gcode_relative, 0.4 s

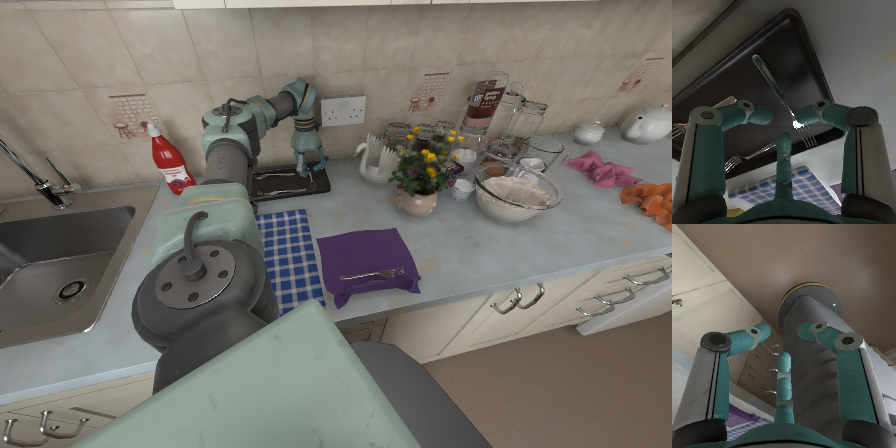R 356 -171 1020, 0 0 -100, -100 0 0, 37, tips 0 -26 147, 23 13 146, -24 14 147. L 409 710 948, 0 -1 -100, 92 -39 0, 29, tips 0 22 132, 19 -12 133, -19 -11 133. Base. Head 55 45. Camera 72 69 1415, 40 58 -71, 82 -57 0

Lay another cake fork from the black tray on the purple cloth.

T1 G91 G1 X0.0 Y0.0 Z0.0 A0.0 B0.0 C0.0 S37.1
T2 G91 G1 X0.4 Y-1.0 Z-12.6 A-0.1 B0.0 C0.5 S28.8
